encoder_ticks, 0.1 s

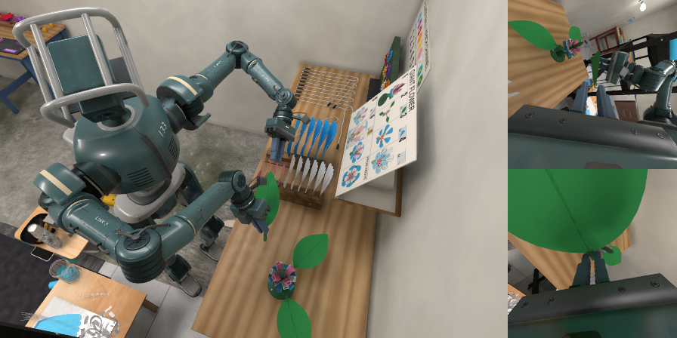R joints 103 2 -108 99 -110 77 4, 457 62 1050, 49 -2 -87, 86 15 48, 9. L joints 97 98 -102 122 -35 48 -16, 377 263 1142, 33 -84 -43, -40 -54 74, 17. Torso joints 487. Base. Camera 665 -245 1877, -35 47 -81, 83 56 -3
3215,2071,824,3180,796,2920,2092,9,3146,3166,887,3431,1651,2592,1863,17,487,0,0,2048

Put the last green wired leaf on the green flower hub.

3209,2093,805,3191,797,2888,1981,0,3142,3183,909,3336,1644,2737,1752,17,487,0,0,2048
